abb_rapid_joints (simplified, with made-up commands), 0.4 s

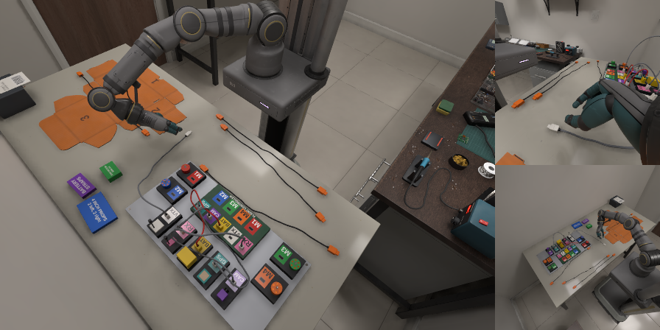R joints 28 77 34 47 2 105 -83, 455 -21 78, -66 3 -75, -3 100 6, 9, tips 12 24 104, 13 54 105, 6 37 63. Torso joints 578. Base. Camera 748 511 696, -45 -36 -82, -67 74 5
MoveAbsJ [28.0,76.7,34.2,46.6,2.1,105.3,-83.4], v10, fine, tool0;
g_MoveTo 9.0;
Set_thumb [12.5,23.8,104.2];
Set_index [12.8,54.1,105.0];
Set_middle [5.7,36.8,62.7];
Set_torso [578.0];
Set_base [0.0,0.0,0.0];

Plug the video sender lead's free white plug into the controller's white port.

MoveAbsJ [26.4,82.3,32.9,42.5,0.9,103.8,-85.6], v100, fine, tool0;
g_MoveTo 8.9;
Set_thumb [12.6,23.8,104.2];
Set_index [12.0,53.6,105.0];
Set_middle [5.7,36.8,62.8];
